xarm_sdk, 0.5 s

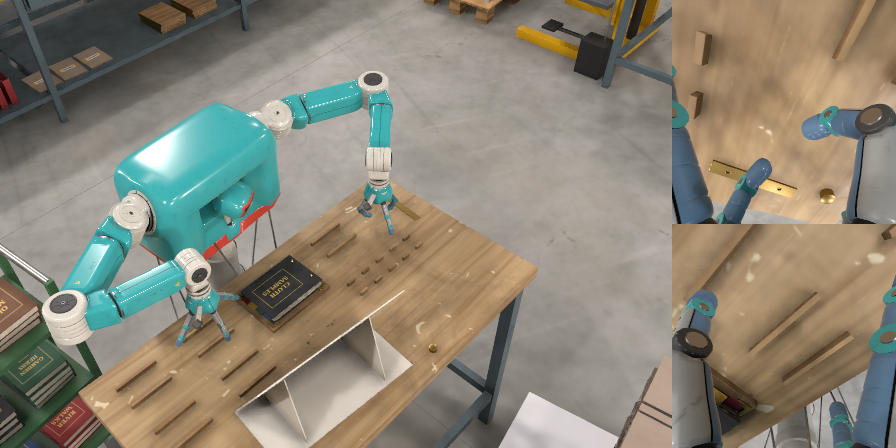R 299 -274 93, 2 0 -100, -100 4 -2, 126, tips 0 -73 123, 95 0 110, 0 72 124, -96 0 109. L 384 334 61, 0 0 -100, -49 -87 0, 37, tips 0 27 111, 97 0 108, 0 -23 111, -94 0 111. Base. Camera 1271 -843 1494, -47 53 -71, 77 64 -4
right.set_servo_cartesian([298.9, -274.2, 92.8, -179.1, -0.1, -92.6])
right.set_gripper_position(850)
right.move_thumb(0.0, -72.5, 123.4)
right.move_index(95.2, 0.0, 109.6)
right.move_middle(0.0, 72.3, 123.6)
right.move_ring(-96.0, 0.0, 108.6)
left.set_servo_cartesian([384.3, 333.7, 61.4, 179.7, 0.2, -29.2])
left.set_gripper_position(248)
left.move_thumb(0.0, 26.8, 111.3)
left.move_index(96.6, 0.0, 108.0)
left.move_middle(0.0, -23.5, 110.7)
left.move_ring(-94.0, 0.0, 110.5)
base.move(0.0, 0.0, 0.0)

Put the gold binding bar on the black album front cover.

right.set_servo_cartesian([299.1, -274.3, 92.8, -179.1, -0.1, -92.6])
right.move_thumb(0.0, -72.3, 123.4)
right.move_index(96.4, 0.0, 108.1)
right.move_middle(0.0, 71.6, 123.7)
right.move_ring(-95.4, 0.0, 109.2)
left.set_servo_cartesian([400.8, 441.6, 56.9, 179.7, 0.0, -11.2])
left.set_gripper_position(219)
left.move_thumb(0.0, 23.3, 111.5)
left.move_index(96.6, 0.0, 109.0)
left.move_middle(0.0, -23.6, 111.1)
left.move_ring(-96.0, 0.0, 108.5)
